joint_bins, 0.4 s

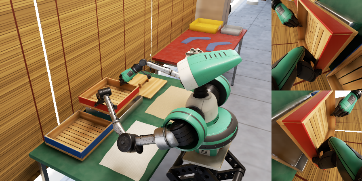R joints 71 44 -45 74 84 -61 -88, 703 -263 155, 67 -12 -73, 8 99 -10, 0, tips 16 40 124, 16 59 125, 7 45 63, -10 43 56, -22 42 51. L joints 65 12 -36 77 44 -68 -66, 697 33 153, 66 14 -73, -10 99 10, 0, tips 15 -33 124, 17 -51 125, 6 -45 63, -10 -42 56, -22 -41 51. Torso joints 211. Base. Camera -248 1119 1095, 45 -73 -51, -86 -51 -1

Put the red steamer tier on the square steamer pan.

118 136 136 112 142 130 98 0 128 128 128 128 128 128 128 128 128 128 128 128 128 128 128 135 117 102 112 125 147 143 0 128 128 128 128 128 128 128 128 128 128 128 128 128 128 128 128 128 128 128
